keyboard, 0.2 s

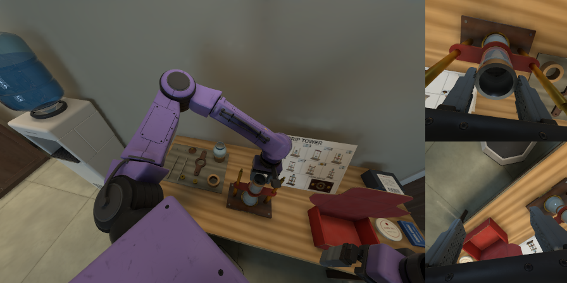R 274 379 -19, 0 100 0, -73 0 68, 94. L 198 543 283, 0 100 0, -97 0 23, 57. Base. Head 43 48. Camera 793, 0 74 67, 100 0 0

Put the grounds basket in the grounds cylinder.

L> f9 x6
